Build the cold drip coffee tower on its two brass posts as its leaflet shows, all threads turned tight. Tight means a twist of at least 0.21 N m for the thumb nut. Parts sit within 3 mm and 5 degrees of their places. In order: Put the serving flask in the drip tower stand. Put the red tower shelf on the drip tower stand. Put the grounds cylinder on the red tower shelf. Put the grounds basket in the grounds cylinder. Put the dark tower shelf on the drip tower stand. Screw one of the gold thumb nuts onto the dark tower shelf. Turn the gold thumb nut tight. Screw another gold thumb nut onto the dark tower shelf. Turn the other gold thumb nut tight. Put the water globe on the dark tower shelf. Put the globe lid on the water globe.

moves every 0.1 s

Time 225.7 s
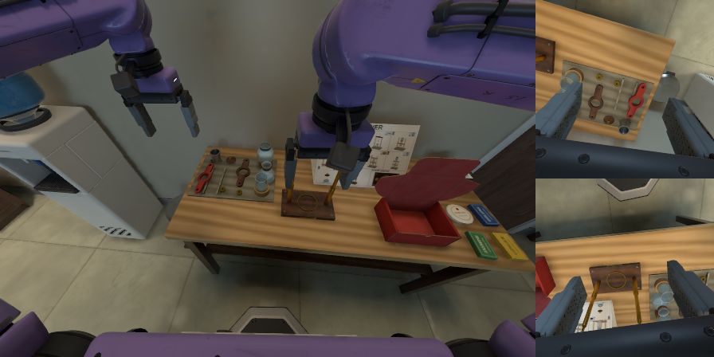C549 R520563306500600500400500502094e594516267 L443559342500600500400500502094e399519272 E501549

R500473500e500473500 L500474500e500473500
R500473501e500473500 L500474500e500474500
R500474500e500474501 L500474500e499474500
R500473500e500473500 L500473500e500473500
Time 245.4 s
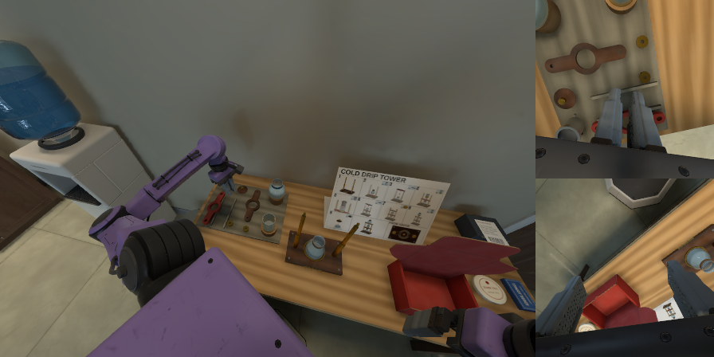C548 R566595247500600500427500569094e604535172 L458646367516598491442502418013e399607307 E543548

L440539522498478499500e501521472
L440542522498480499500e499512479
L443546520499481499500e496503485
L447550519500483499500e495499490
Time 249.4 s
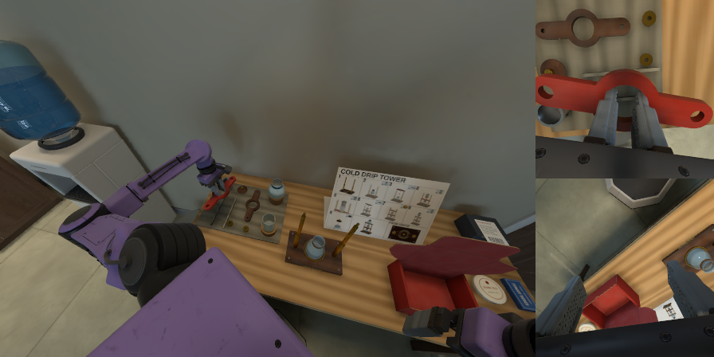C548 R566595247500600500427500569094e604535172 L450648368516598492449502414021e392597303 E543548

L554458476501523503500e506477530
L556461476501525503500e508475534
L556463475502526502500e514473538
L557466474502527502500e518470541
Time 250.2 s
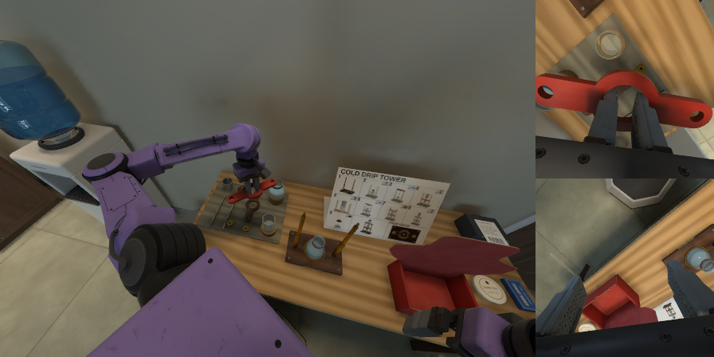C548 R566595247500600500427500569094e604535172 L487626352504600492410500457020e403578328 E543548

L560474472503527501500
L561475472503526501500
L562477471504526500500
L563479471504525500500e562455524
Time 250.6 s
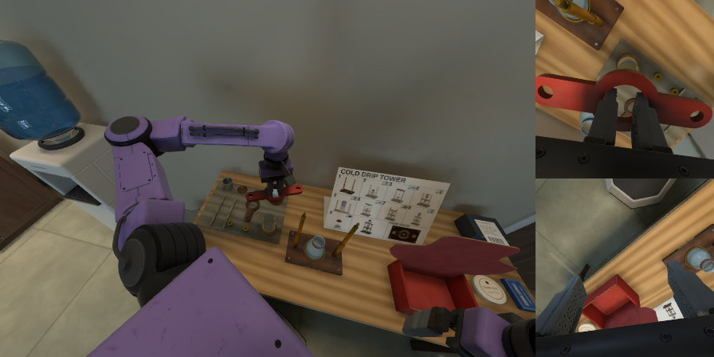C548 R566595247500600500427500569094e604535172 L506618343500600495401500485020e420561340 E543548

L563481470503524499500e565461518
L564483470503523499500e567467513
L564486469502521499500e569471508
L565490468503519499500e570477504
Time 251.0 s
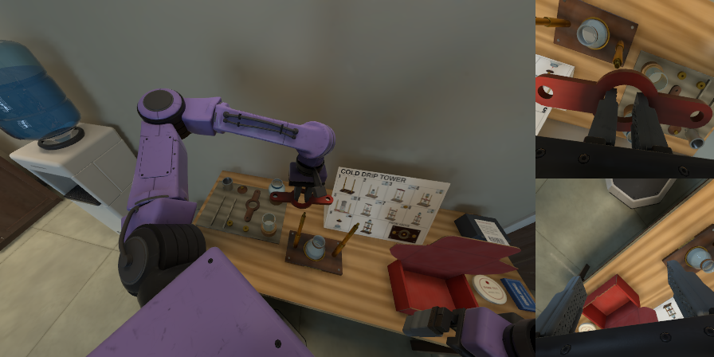C548 R566595247500600500427500569094e604535172 L527613333499600498401499510020e442548345 E543548

L564495468502516499500e569483500
L557504471501511499500e562491497
L547512476e552498496
L531519484
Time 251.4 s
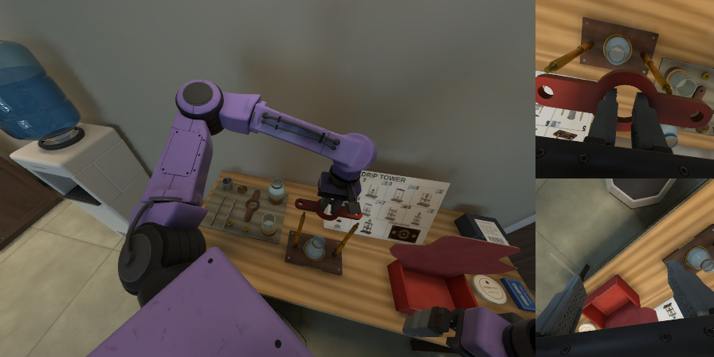C548 R566595247500600500427500569094e604535172 L544614324498600500403499522020e463544345 E543548

L517522491500501498500
L506517497
hold
hold
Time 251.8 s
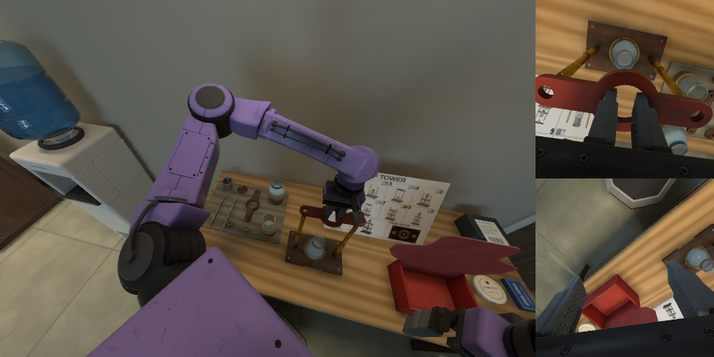C548 R566595246500600500427500569094e604535172 L547620322500600500403500523020e468546344 E543548

hold
hold
L501501500
L501503499
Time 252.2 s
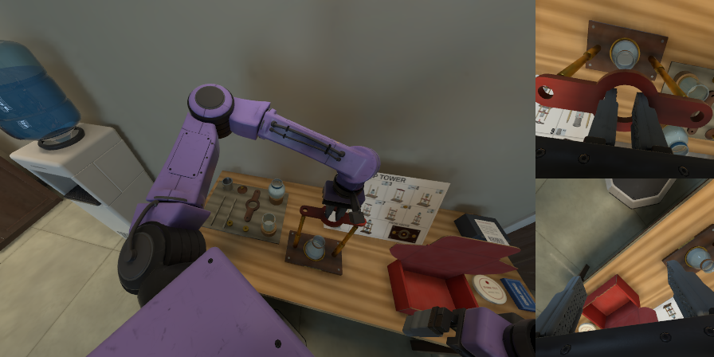C548 R566595247500600500427500569094e604535172 L547620322500600500403500523020e468546344 E543548

L501505499
L500507499501500500500
L500507500
L500507500
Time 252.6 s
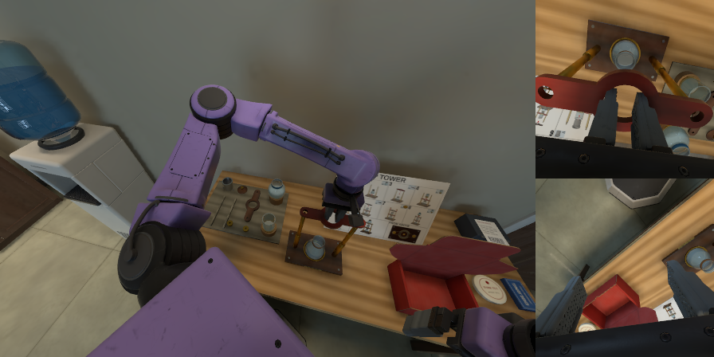C548 R566595247500600500427500569094e604535172 L548622322500600501403500523020e469547344 E543548

L500507500
L500507500
L500507500
L500507500
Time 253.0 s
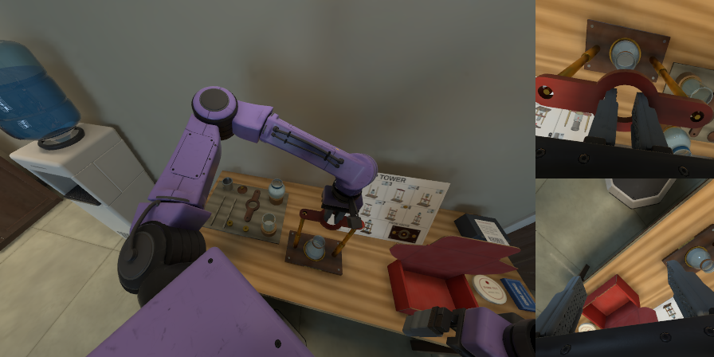C548 R566595247500600500427500569094e604535172 L548624322500600501403500523020e470547345 E543548

L500507500e501506502
L500507500
L500507500
L500507500
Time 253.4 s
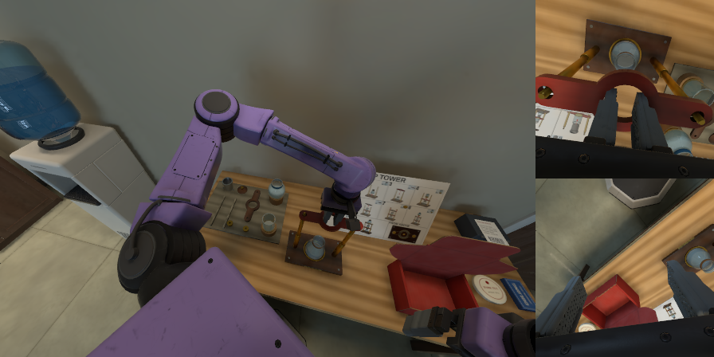C548 R566595247500600500427500569094e604535172 L548627322500600501403500523020e470549345 E543548

L500506500
L500499500
hold
hold
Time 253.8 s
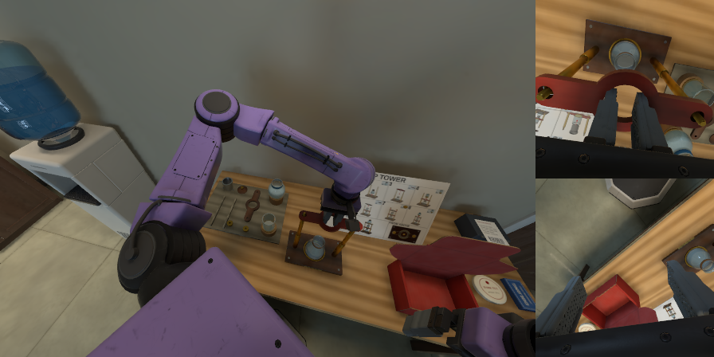C548 R566595246500600500427500569094e604535172 L547627322500600501403500523020e470549345 E543548

L500498500500500500500
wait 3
L500500500500501500500
L499499500
L499500500
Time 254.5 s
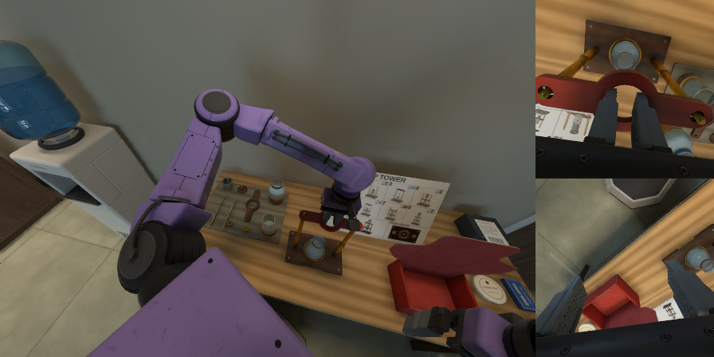C548 R566595247500600500427500569094e604535172 L548627322500600501403500524020e470549345 E543548

L499501500
L500503500
L500505500
L500505500
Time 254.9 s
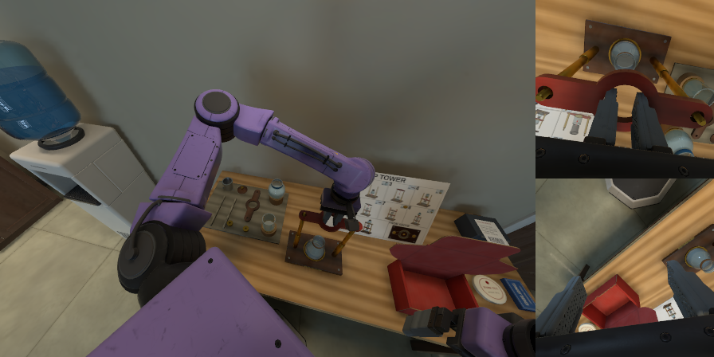C548 R566595247500600500427500569094e604535172 L547627322500600501403500524020e470549345 E543548

L500505500
hold
hold
hold
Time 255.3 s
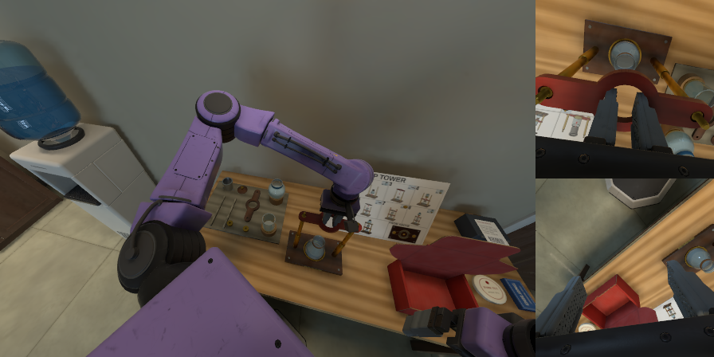C548 R566595247500600500427500569094e604535172 L548629322500600500403500524020e470550345 E543548

L500510500
L500520500
L500530500e505517504
L500532500499500500500
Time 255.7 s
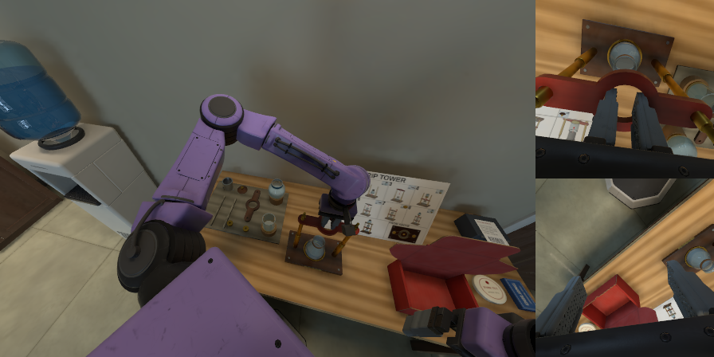C548 R566595247500600500427500569094e604535172 L548634322500600501403500524020e472552346 E543548

L500533500
L500533500
L499533500
L499533500e506518502
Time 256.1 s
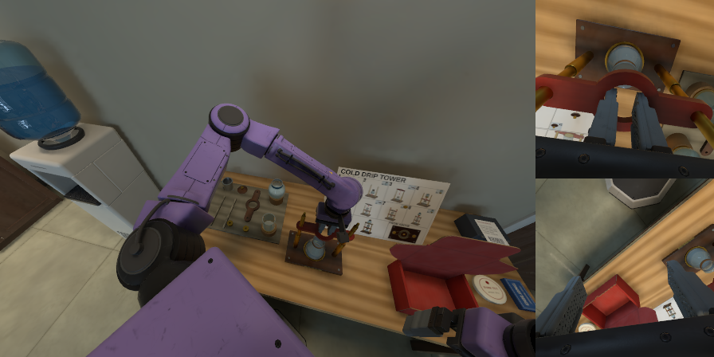C548 R566595247500600500427500569094e604535172 L548645322500600500403500524020e474557347 E543548

L500533499e506520502
L500532499
L500528500
L499522500
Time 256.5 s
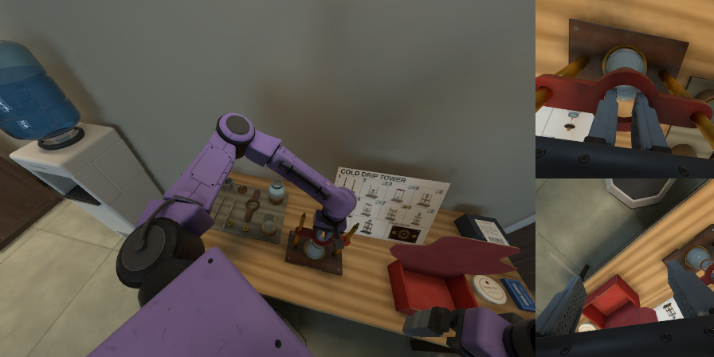C548 R566595246500600500427500569094e604535172 L547656322500600500403500524020e476564347 E543548

L499517500
L500512500
hold
hold
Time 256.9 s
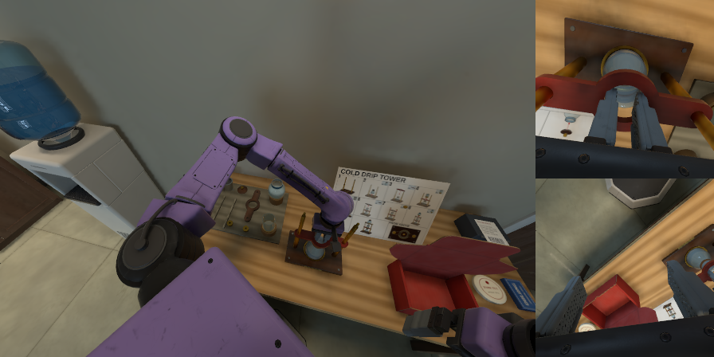C548 R566595247500600500427500569094e604535172 L547660322500600500403500524020e477566347 E543548

hold
L500501500500500500493
hold
hold
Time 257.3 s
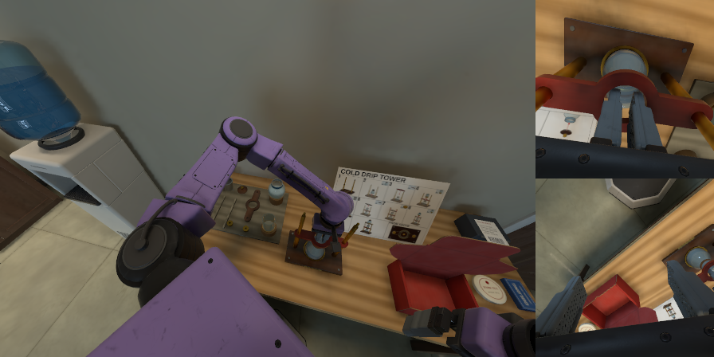C548 R566595247500600500427500569094e604535172 L547660322500600500403500524013e477566347 E543548

hold
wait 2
L500486500
L500470500e491486501
L500451500e488476500
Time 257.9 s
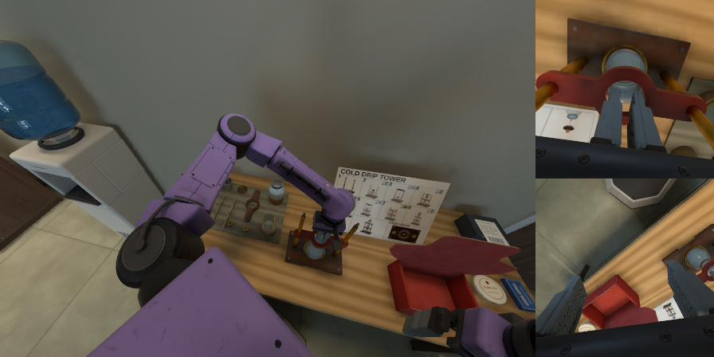C548 R566595246500600500427500569094e604535172 L547655322500600500403500524013e477564347 E543548

L500439500e485470499
L500432500e485466497
L500428500e485465495
L499428500e485466493
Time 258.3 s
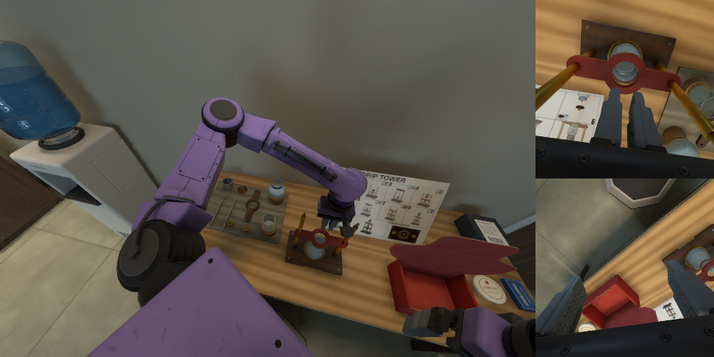C548 R566595247500600500427500569094e604535172 L547633322501600500403501524013e472554346 E543548

L497428501e485467492
L490434505e479471493
L480443510e470477495
L465459517e457487498
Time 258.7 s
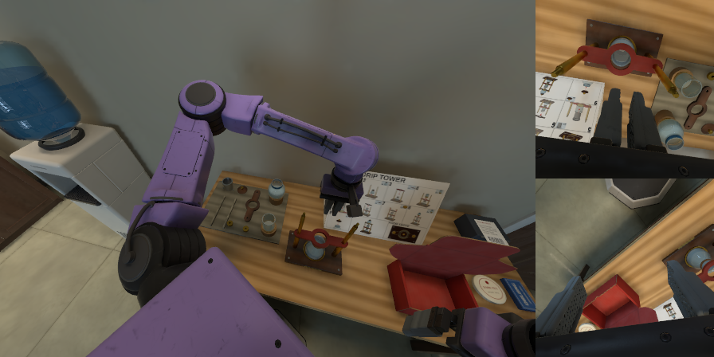C548 R566595247500600500427500569094e604535172 L544613324500600500403500524013e464544344 E543548

L452475523500500501513e446500501
L443493528e438512502
L439506531500500501528e434523501
L438519531
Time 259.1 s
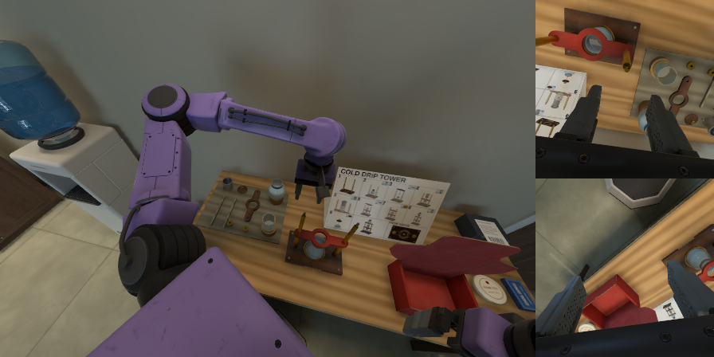C548 R566595247500600500427500569094e604535172 L526609333501600500403501524053e446546345 E543548

L440527530500500501527
L444536527
L448543525
L455552521
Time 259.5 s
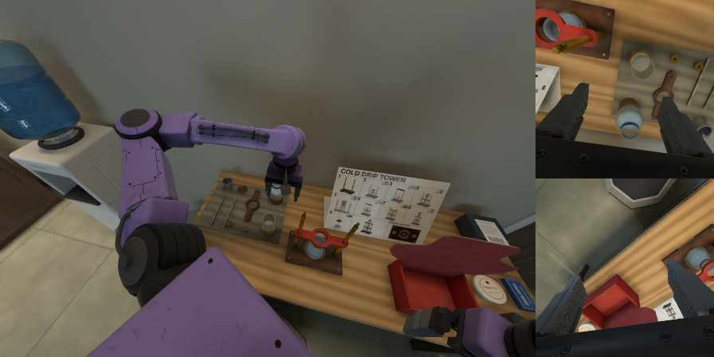C548 R566595247500600500427500569094e604535172 L510619341501600500403501524080e426557342 E543548

L463559518
L475566512
L484569507
L492570503500500500500
